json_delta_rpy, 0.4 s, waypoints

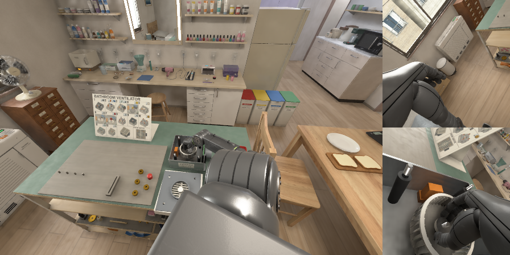R 367 -566 62, 0 0 -100, 94 -34 0, 26, tips 13 21 104, 20 60 105, 5 60 104, -9 34 54, -18 33 49. L 384 414 421, 0 0 -100, -100 0 0, 81, tips 13 10 103, 18 -89 104, 3 -90 105, -11 -90 102, -24 -88 86. Base. Head -62 42. Camera 90 -74 757, 34 -66 -67, -89 -46 0

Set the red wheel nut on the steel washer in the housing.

{"right": {"position": {"x": 3.3, "y": 7.3, "z": 57.5}, "rotation": {"roll": 0.0, "pitch": 0.0, "yaw": 0.5}, "grip": 0.46, "thumb": {"thumb_x": 0.0, "thumb_y": -7.0, "thumb_z": 1.0}, "index": {"index_x": 0.0, "index_y": 4.0, "index_z": 0.0}, "middle": {"middle_x": 1.0, "middle_y": 4.0, "middle_z": 1.0}, "ring": {"ring_x": 0.0, "ring_y": 0.0, "ring_z": 1.1}, "little": {"little_x": -0.4, "little_y": 0.3, "little_z": 0.8}}, "left": {"position": {"x": -0.1, "y": 0.1, "z": 0.1}, "rotation": {"roll": 0.0, "pitch": -0.1, "yaw": 0.0}}, "base": {"forward": -0.1, "left": 0.0, "turn_left": 0.0}, "head": {"pan": 0.1, "tilt": 0.0}}
